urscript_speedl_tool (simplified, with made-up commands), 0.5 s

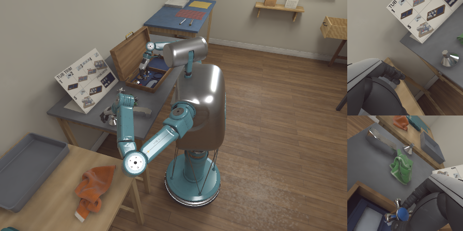R -209 907 1369, 0 100 -1, -56 0 -83, 11, tips 15 28 124, 15 64 125, 7 45 63. L -299 802 770, 0 100 0, 92 0 -40, 96, tips 15 12 123, 21 -106 124, 4 -106 125. Base. Camera 1824, 1 69 72, 100 -1 0

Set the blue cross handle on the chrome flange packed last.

right: speedl(in_tool([-0.145, -0.166, 0.000, 0.00, -0.01, 0.52]), a=5)
right: rq_move(255)
right: set_thumb([0.000, 0.000, 0.000])
right: set_index([0.000, 0.000, 0.000])
right: set_middle([0.000, 0.000, 0.000])
left: speedl(in_tool([0.000, 0.000, 0.000, 0.00, 0.00, 0.00]), a=5)
left: rq_move(0)
left: set_thumb([0.000, 0.000, 0.000])
left: set_index([0.000, 0.000, 0.000])
left: set_middle([0.000, 0.000, 0.000])
set_base([0.000, 0.000, 0.000])
